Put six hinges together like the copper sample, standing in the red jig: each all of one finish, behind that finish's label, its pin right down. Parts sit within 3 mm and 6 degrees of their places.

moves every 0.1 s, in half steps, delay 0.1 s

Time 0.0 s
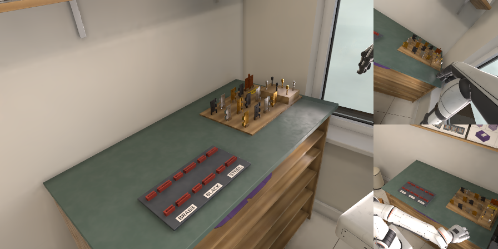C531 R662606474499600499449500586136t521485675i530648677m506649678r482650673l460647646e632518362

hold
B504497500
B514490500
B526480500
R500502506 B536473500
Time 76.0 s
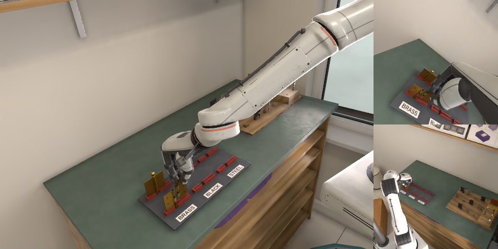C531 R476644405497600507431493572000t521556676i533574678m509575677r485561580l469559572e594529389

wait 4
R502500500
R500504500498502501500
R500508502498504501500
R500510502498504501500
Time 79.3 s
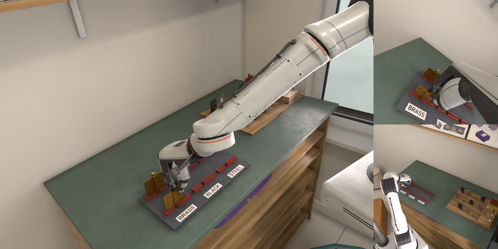C531 R473650402496600505433494574000t521556676i533574678m508575678r485561580l469559572e589532388

hold
Rt501511497i499494498m500495498
R502500500t500502500i500499500m500499500
Rt500499500i500501500m500501500
Rt500499500i500502500m500502500
Rt500498499i500502499m500502499
R502498500i500503500m500503500
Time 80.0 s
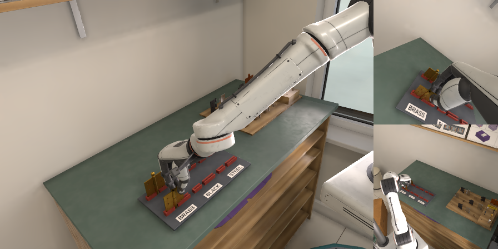C531 R473650402496600505433493574002t520553676i534576678m508577678r485561580l469559572e589532388

R502484500t501492500i500510500m500508500r500499502l501498503
R502468500t501491500i500512500m500511500r501495505l500498505
R508464508t501493501r500497509l501496506
R517468521r500499505l501498507
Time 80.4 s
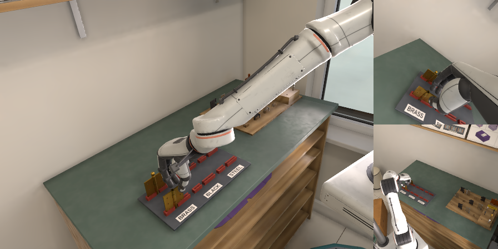C531 R473646402496600505433493574019t521546676i533586678m508586677r486557583l469557576e590531388

R535480542r500500504l501500505
R550490562r500500503l500501504
R568494583l501500503
R580492599r500500503
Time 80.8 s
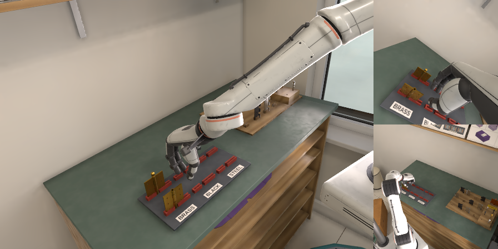C531 R481642413496600505433493574023t521544677i534589678m508589677r486557590l469556582e597527391

R587492606r500500503l501500502
R587492606502500500500r500500503l500500501
R585492604
R585492606
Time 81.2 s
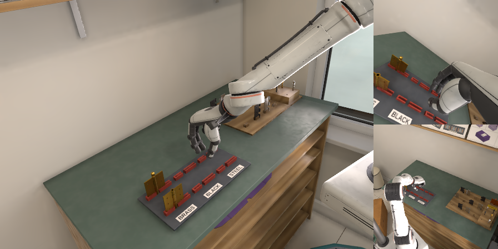C531 R499641436495600505432493573024t521544677i534589678m508589677r486557593l470556584e612522397

R586492608
R587492606502500499500
R587492606
R584490602
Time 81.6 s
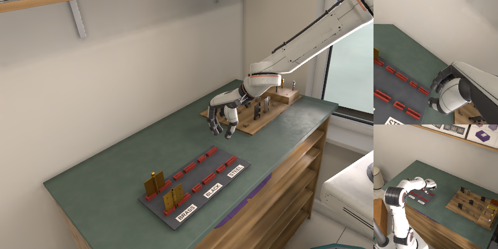C531 R517640460495600505432493573024t521544677i534589678m508589677r486557594l469555584e623519399

R572490589
R558492571
R552494563
R550492562
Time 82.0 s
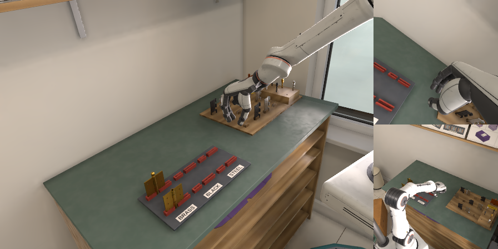C531 R531639478495600505432493573023t521544677i534589678m508589677r486557594l469555584e627519400

R551492560
R549494558
R549496558
R552496563502498499500
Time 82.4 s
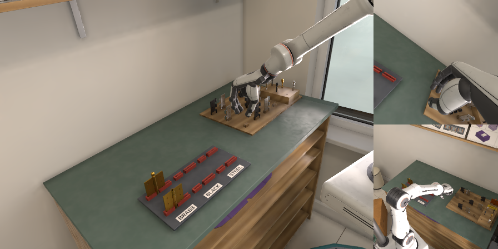C531 R541638491495600505432493573023t521544677i534589678m508589677r486557594l469555584e628519402

R557494568
R560494571
R570496582
R581494595
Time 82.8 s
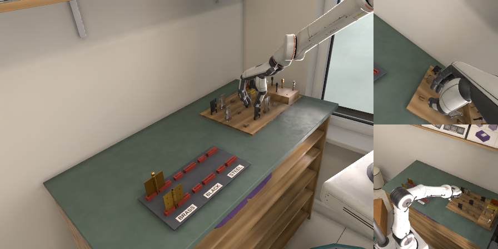C531 R552637505495600505431493572023t521544677i534589678m508589677r486557594l469555584e627520406

R587494605
R585492604
R585492604
R585492604502500499500
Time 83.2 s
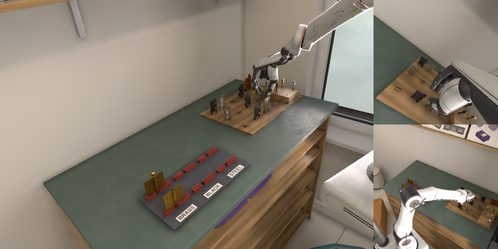C531 R571635530495600505431493572023t521544677i534589678m508589677r486557594l469556584e627522418

R586494602
R586492602
R584490602
R582492599
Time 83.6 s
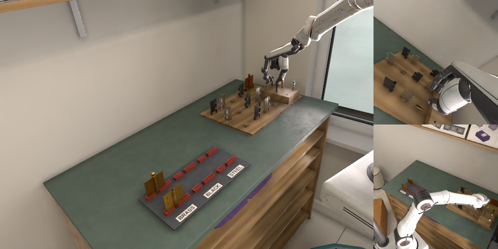C531 R587634551495600505431493572023t521544677i534589678m508589677r486557594l469556584e630529435

R574492589
R563492576
R547496557
R535502542
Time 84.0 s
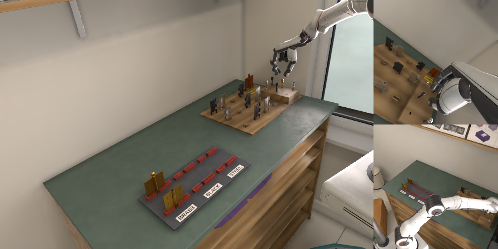C531 R605633573495600505431493572023t521544677i534589678m508589677r486557594l469555584e635539450

R520512526
R511520513
R505520505
R500512500
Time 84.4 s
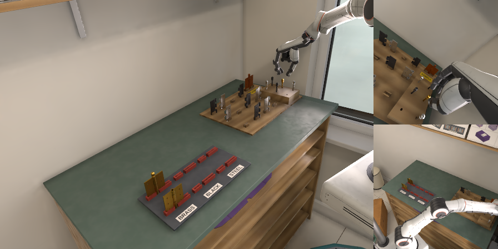C531 R609636579495600505431493572023t521544677i534589678m508589677r486557594l469556584e637544456

R499506496
hold
hold
hold
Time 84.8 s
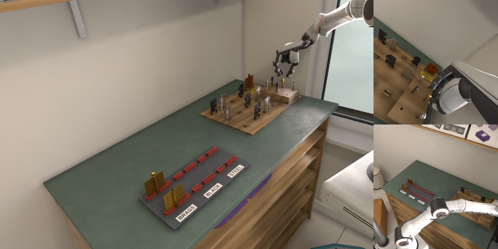C531 R609638579495600506431492572023t521544677i534589678m508589677r486557594l469555584e637545456

hold
hold
R499498498
R497498495
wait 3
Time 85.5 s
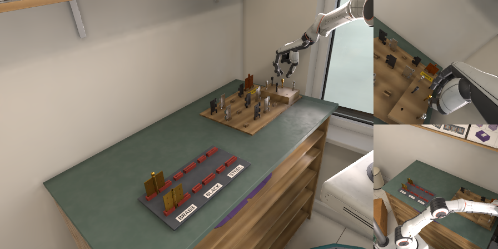C531 R609638579495600506431492572023t521544677i534589678m508589677r486557594l469555584e637544456

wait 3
R500510498t500506500i500496500m500496500
R500522500500498500500
R500528500i500496500m500496500
R500526500t500505500i500496500m500496500
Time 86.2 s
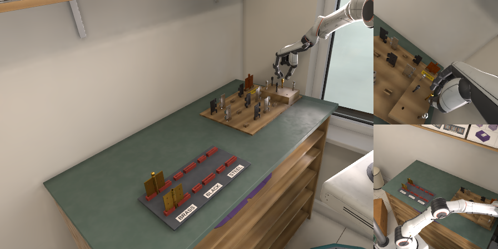C531 R609641579495600505430493571015t522549677i534585678m508585678r486557594l469556584e637546457

R500520498t500505500i500496500m501496500
R500512498t500505500i500496500m501496500
Rt500505500i500495500m500496500
Rt500505500i500495500m500496500
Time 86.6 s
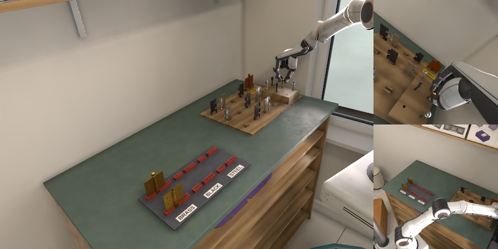C531 R609646579495600505430493571005t522554677i534581678m509581678r486557594l469556584e637547459

Rt500500499i500497500m499500500
Rt500506498i499499499m500498499r500500499l501500499
Rt501512496i499497498m500496498r500500496l501501496
Rt501514496i499496498m500495498
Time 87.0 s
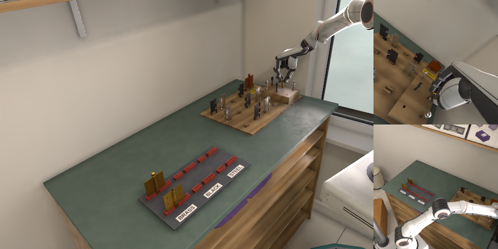C531 R609646579495600505431492572003t521556677i534579678m509580678r486557593l470556584e637547459

Rt501512496i499494498m499494497r500500496l501501496
Rm499493497r500500496l501501497
R500494498i498494498r500500496l501501497
R500482498t500511496m500494498r500501496l500501497
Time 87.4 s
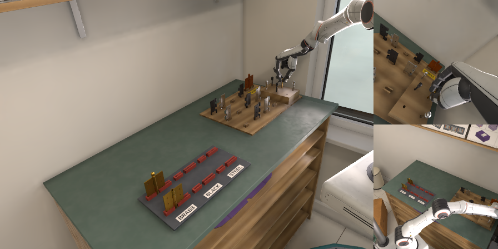C531 R609645579495600505431492572000t522559676i534578678m508579677r486557588l470557579e637547459

R500464498i499495498r500501496l500500497
R499436496r500501496l500501497
R498416493
R491408487t500512496i498494498m500494497r499501497l500501497
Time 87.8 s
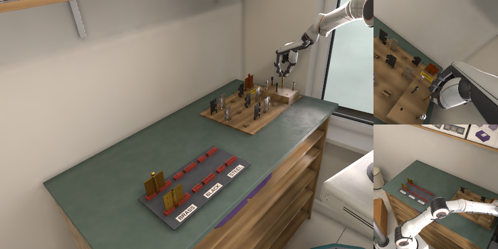C531 R609635579495600506431492572000t522559676i534578677m508579678r486558583l470558575e637545456

R481416477t500513495r499502498
R469434459l500501498
R460452445r500502499
R445470430
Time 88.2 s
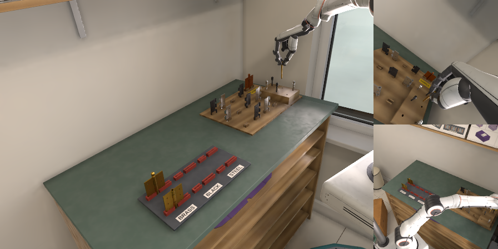C531 R604619573495600506431492572000t523559676i533579678m508579677r486559580l469559573e636538449

R436484418r500502499
R428496410
R427496405
R426498403
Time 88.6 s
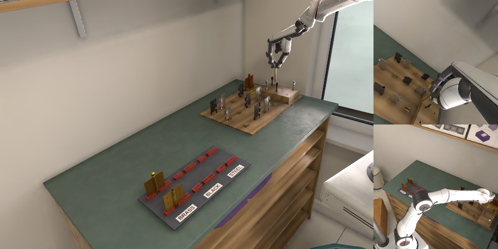C531 R590617554495600506431492572000t523559676i533579678m508579677r486561580l469560572e632528433

R424498402
R424500402500500502500
R426498403
R428498403
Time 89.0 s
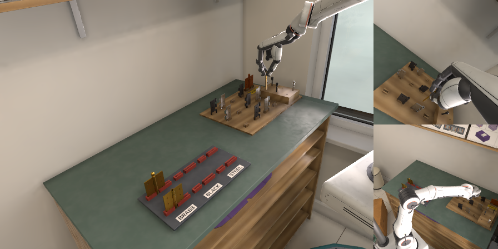C531 R573617533495600507431491572000t523559676i533579678m508579677r486561580l469560572e630522416

R426498403
R425498405
R427498405
R426498403
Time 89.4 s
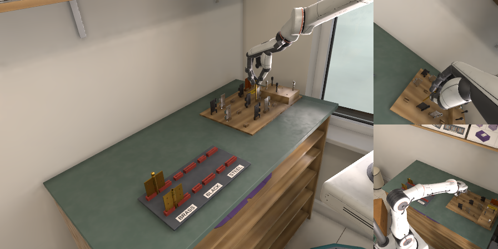C531 R557617511495600507431491572000t523559676i533579678m508579677r486561580l469560572e631519402

R424498402
R425498405
R426498403
R426500403
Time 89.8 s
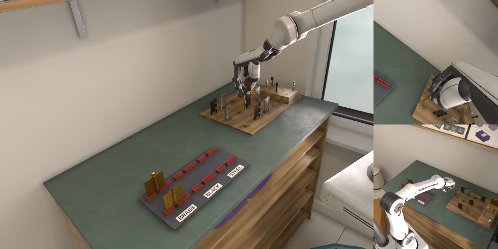C531 R542617492495600507431491572000t523559676i533579678m508579677r486561580l469560572e635518394

R425500405
R425500405497500503500
R426498403
R426500403
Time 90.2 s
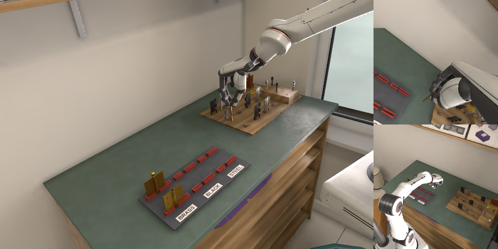C531 R524617468495600508431491572000t523559676i533579678m508579677r486561580l469560572e636518392

R425500405
R427502405
R428500403
R427500405
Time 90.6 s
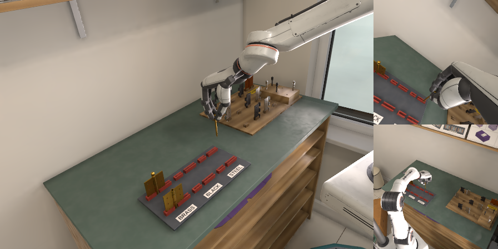C531 R508617447495600508431491572000t523559676i533579678m508579677r486561580l469560572e631518394

R427500405
R428500403
R428498403
R429498406
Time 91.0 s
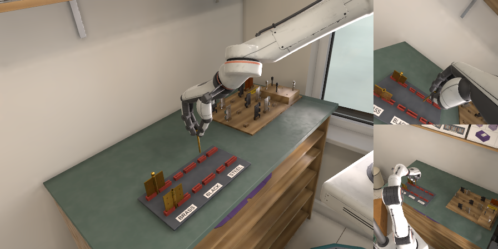C531 R491617425495600508432491572000t523559676i533579678m508579677r486561580l469560572e620520394

R428500408
R433500415
R442500426
R457502442
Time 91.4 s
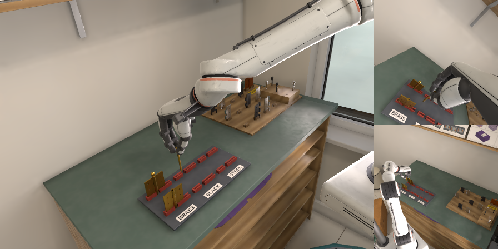C531 R476617405495600508431491572000t523559676i533579678m508579677r486561580l469560572e605524391

R471506460
R483514477
R491522487
R497520495
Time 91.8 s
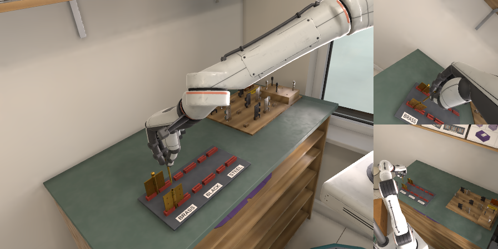C531 R470620397495600508431491572000t523559676i533579678m508579677r486561580l469560572e598527387

R502512500
R504504501
R502500500
hold
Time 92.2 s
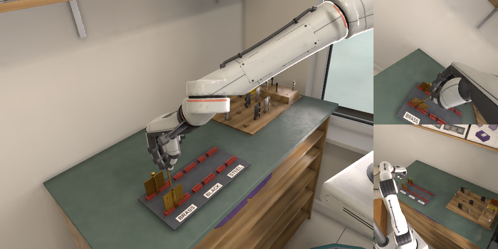C531 R469623396494600507431491572000t523559676i533579678m508579677r486561580l469560572e596528387

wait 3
R503498503
R505498503
hold
hold
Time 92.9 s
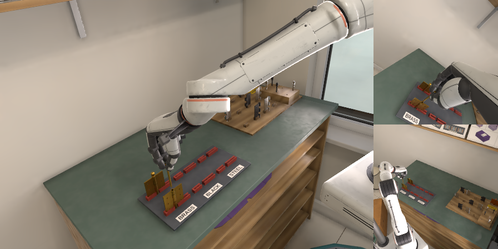C531 R469623397494600507431491572000t523559676i533579678m508579677r486561580l469560572e597528387

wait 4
R504500501502500500500
R506506501503500503500
R506508500503500505500
R506508500503500503500
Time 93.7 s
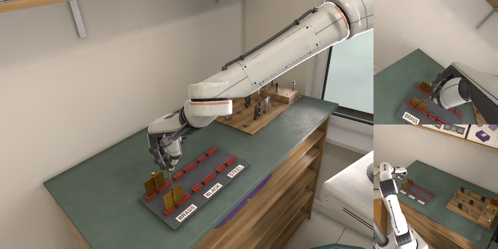C531 R470624397493599509431489572000t523559676i533579678m508579677r486561580l469560572e597527387

R504510499503500503500
R502510500
R504510501
R503510503
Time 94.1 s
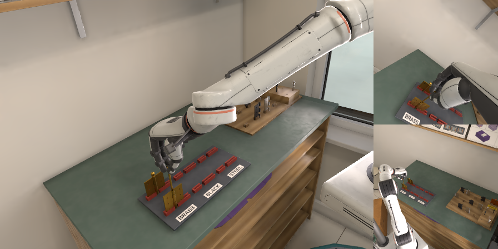C531 R470626397491599510431487571000t523559676i533579678m508579677r486561580l469560572e597527387

R501510502
R502508500
hold
R502502500
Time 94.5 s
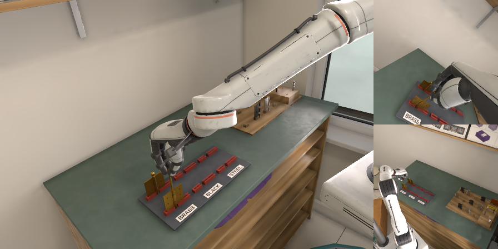C531 R470628397492599510431487572000t523559676i533579678m508579677r486561580l469560572e596528386

R502500500
hold
hold
R502508499
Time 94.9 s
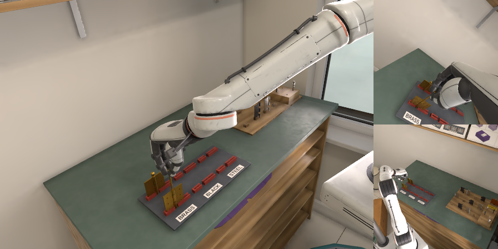C531 R470629397491599510431487572000t523559676i533579678m508579677r486561580l469560572e596528386

R502522499502500500500
R504534501
R504538501
R504540501
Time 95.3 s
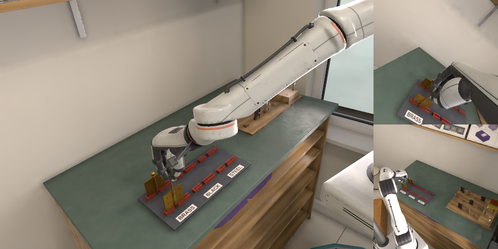C531 R470634397492599511431486571000t523559676i533579678m508579677r486561580l469560572e594529386

R502540500
R502532500
R504524501
R504516501
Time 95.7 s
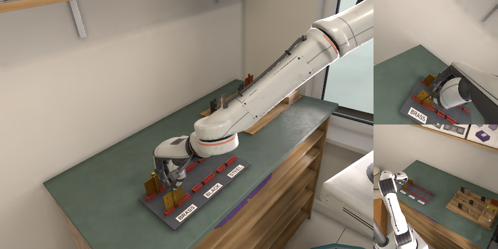C531 R470643397491599511431486571000t523559676i533579678m508579677r486561580l469560572e591531385

R504510501
R502504500
hold
hold
